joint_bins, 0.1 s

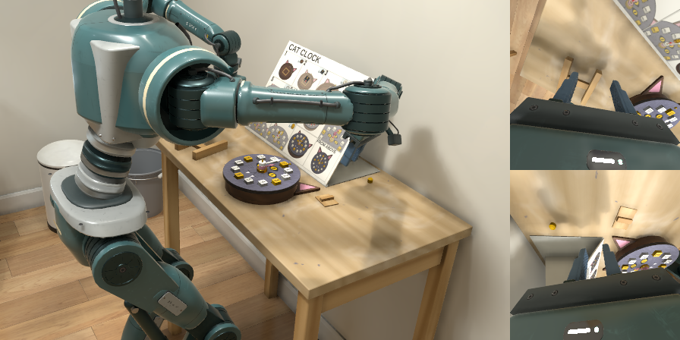R joints 92 39 -104 82 -68 70 -70, 515 -166 877, -9 31 -95, -96 -29 0, 28. L joints 104 55 -116 124 -91 74 -88, 367 214 879, -1 0 -100, 42 -91 0, 60. Torso joints 359. Base. Camera -382 -1105 1519, 48 74 -47, 85 -53 4

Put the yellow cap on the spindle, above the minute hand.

121 125 131 110 132 119 137 66 128 128 128 128 128 128 128 139 128 128 128 128
